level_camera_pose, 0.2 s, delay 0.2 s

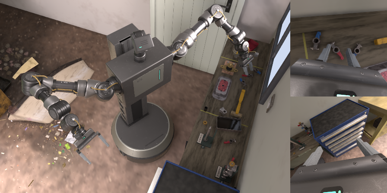R -278 1226 463, 64 53 -56, -69 6 -72, 110. L 705 1504 1177, 40 81 -43, -73 -1 -68, 49. Base. Camera 1560, -3 84 54, 100 4 0
R430807366564553444431506428110 L676876544540581457427499432049 B500500500

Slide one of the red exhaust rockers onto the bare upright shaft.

R431807366 L675875544553579469451500413049
